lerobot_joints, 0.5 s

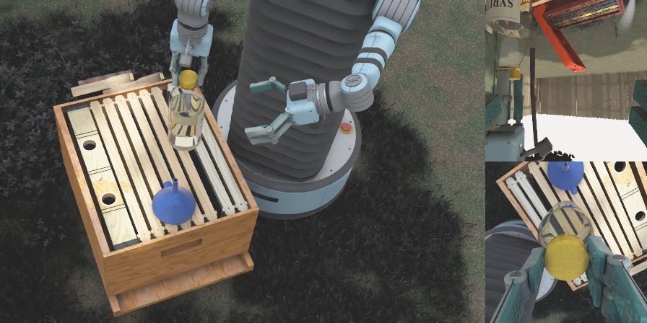R joints 25 -4 85 -4 -110 166, 420 -192 794, -1 0 -100, 25 -97 0, 41. L joints 22 -5 66 58 -70 -82, 482 -23 827, 29 -85 -44, 95 33 -1, 120. Torso joints 357. Camera 1359 176 1909, -57 -12 -82, -37 92 12
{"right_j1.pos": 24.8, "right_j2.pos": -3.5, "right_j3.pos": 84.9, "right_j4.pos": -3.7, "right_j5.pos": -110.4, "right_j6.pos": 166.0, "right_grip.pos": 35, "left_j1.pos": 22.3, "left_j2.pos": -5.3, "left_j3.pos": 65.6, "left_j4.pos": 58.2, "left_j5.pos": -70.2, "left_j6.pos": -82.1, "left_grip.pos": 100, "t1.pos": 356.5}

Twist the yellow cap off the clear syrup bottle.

{"right_j1.pos": 43.2, "right_j2.pos": -13.0, "right_j3.pos": 68.9, "right_j4.pos": -10.0, "right_j5.pos": -112.8, "right_j6.pos": 165.7, "right_grip.pos": 27, "left_j1.pos": 22.1, "left_j2.pos": -5.3, "left_j3.pos": 65.9, "left_j4.pos": 58.3, "left_j5.pos": -70.3, "left_j6.pos": -82.1, "left_grip.pos": 100, "t1.pos": 356.7}
